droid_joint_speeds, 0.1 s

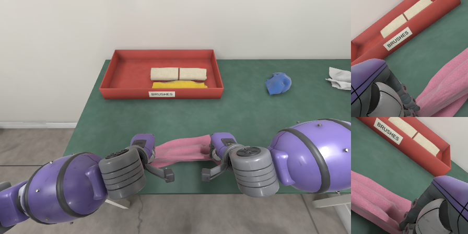R joints 92 50 -117 143 11 -85 105, 331 -125 74, 1 0 -100, 100 2 1, 0, tips 14 44 124, 22 50 125, 6 53 126, -13 47 122. L joints 44 39 -67 140 0 -99 73, 327 80 74, 0 0 -100, -100 -2 0, 0, tips 14 -40 124, 22 -49 125, 5 -51 124, -13 -47 122. Torso joints 470. Base. Head 0 54. Camera 140 0 549, 59 0 -81, 0 -100 0

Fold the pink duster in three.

[-0.20, -0.01, -0.10, 0.01, -0.27, -0.07, 0.08, 1.00, 0.000, 0.000, 0.000, 0.000, 0.000, 0.000, 0.000, 0.000, 0.000, 0.000, 0.000, 0.000, -0.18, 0.05, -0.15, -0.01, -0.26, 0.10, 0.09, 1.00, 0.000, 0.000, 0.000, 0.000, 0.000, 0.000, 0.000, 0.000, 0.000, 0.000, 0.000, 0.000, 0.000, 0.000, 0.000, 0.00, 0.00, 0.00]
